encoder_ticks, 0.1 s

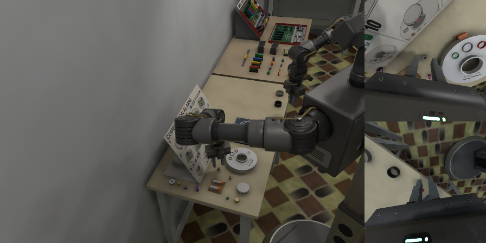R joints 93 39 -117 110 -65 -6 77, 472 -283 107, 0 0 -100, -99 14 0, 16. L joints 82 38 -113 107 -65 -14 134, 451 271 43, 0 0 -100, -39 -92 0, 30. Torso joints 803. Base. Camera -350 964 1227, 64 -41 -65, -60 -79 -9
3111,2486,712,3295,1306,1980,2929,16,2977,2478,762,3261,1314,1889,3570,30,803,0,0,2048

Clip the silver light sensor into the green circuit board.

3111,2486,712,3296,1305,1980,2930,16,2975,2478,762,3259,1316,1887,3567,30,803,0,0,2048
